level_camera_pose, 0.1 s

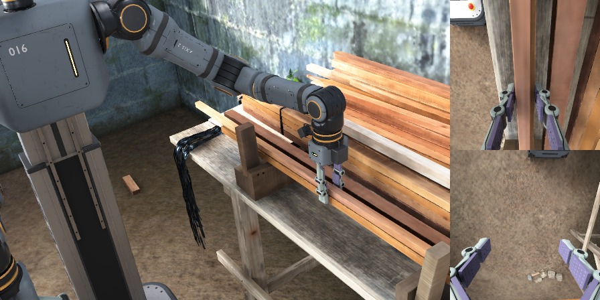R -355 571 476, 0 100 0, 86 0 52, 106. L 146 723 990, 0 100 0, 86 0 52, 29. Camera 836, -7 50 86, 99 14 0
R411643369500600500586500552106 L537681498500600500586500552029

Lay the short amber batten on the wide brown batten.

L538673498500600500586500552001
